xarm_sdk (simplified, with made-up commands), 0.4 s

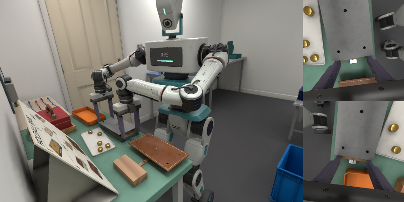R 367 -305 856, 0 0 -100, 99 -14 0, 76. L 404 -45 856, 0 0 -100, -99 15 0, 76. Base. Camera 874 517 1281, -71 -62 -34, -63 77 -7
right.set_servo_cartesian([367.2, -305.1, 856.2, 179.8, -0.2, 82.2])
right.set_gripper_position(506)
left.set_servo_cartesian([403.7, -45.4, 856.1, -179.9, -0.1, -98.4])
left.set_gripper_position(508)
base.move(0.0, 0.0, 0.0)

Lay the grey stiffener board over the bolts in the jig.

right.set_servo_cartesian([367.2, -304.7, 856.2, 179.7, -0.3, 82.4])
left.set_servo_cartesian([403.6, -45.3, 861.1, -179.8, -0.3, -98.7])
base.move(-0.1, 0.0, 0.0)
